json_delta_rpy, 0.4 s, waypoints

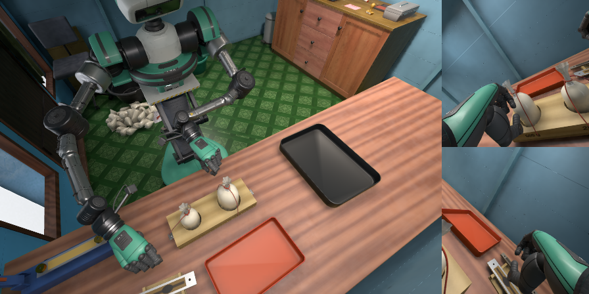R 743 -307 158, 36 24 -90, 85 30 42, 4, tips 18 33 106, 18 61 108, 6 44 74, -10 40 66, -21 39 60. L 577 -51 155, 43 2 -90, -87 -28 -42, 4, tips 17 -33 107, 18 -61 108, 6 -43 74, -10 -40 66, -22 -39 60. Base. Camera 931 -163 796, -55 25 -80, 48 88 -5

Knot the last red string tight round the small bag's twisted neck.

{"right": {"position": {"x": -90.3, "y": 14.9, "z": 26.4}, "rotation": {"roll": 2.2, "pitch": 0.6, "yaw": -1.1}, "grip": 0.04, "thumb": {"thumb_x": 0.0, "thumb_y": 0.0, "thumb_z": 0.5}, "index": {"index_x": -0.2, "index_y": -0.1, "index_z": 0.0}, "middle": {"middle_x": -0.1, "middle_y": 0.2, "middle_z": 0.2}, "ring": {"ring_x": -0.1, "ring_y": 0.0, "ring_z": -0.2}, "little": {"little_x": 0.2, "little_y": 0.0, "little_z": 0.1}}, "left": {"position": {"x": -41.3, "y": 80.1, "z": 29.0}, "rotation": {"roll": -3.5, "pitch": -0.4, "yaw": -21.7}, "grip": 0.05, "thumb": {"thumb_x": 0.1, "thumb_y": 0.3, "thumb_z": -0.2}, "index": {"index_x": 0.3, "index_y": -0.2, "index_z": 0.0}, "middle": {"middle_x": -0.1, "middle_y": -0.3, "middle_z": -0.3}, "ring": {"ring_x": 0.0, "ring_y": 0.0, "ring_z": -0.2}, "little": {"little_x": 0.0, "little_y": -0.1, "little_z": 0.1}}, "base": {"forward": 0.0, "left": -0.1, "turn_left": 0.0}}
